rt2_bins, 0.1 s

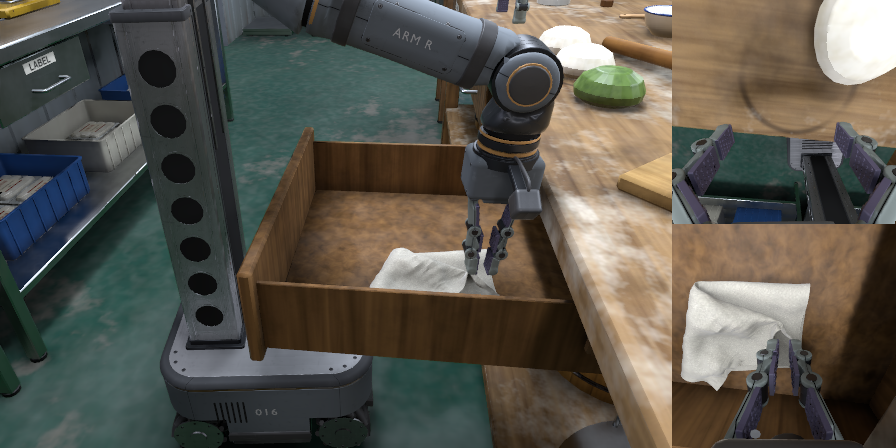R 342 -399 696, -4 0 -100, 100 -5 -4, 11. L 532 216 854, 0 0 -100, 0 -100 0, 106. Camera 164 -908 1079, 0 84 -54, 100 -1 -3

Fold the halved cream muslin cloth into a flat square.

0 117 124 138 127 127 125 202 128 128 128 128 128 128 0
